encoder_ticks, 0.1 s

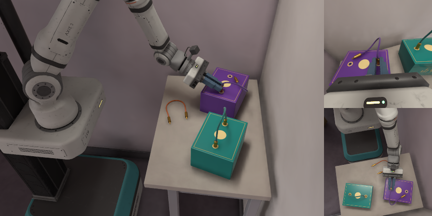R joints -30 35 125 -126 51 -17, 619 159 821, 87 -23 -43, -26 -97 -1, 9. Torso joints 376. Camera 575 -630 1498, -15 69 -71, 99 15 -6
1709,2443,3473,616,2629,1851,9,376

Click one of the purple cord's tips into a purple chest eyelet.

1714,2459,3463,615,2613,1851,0,375
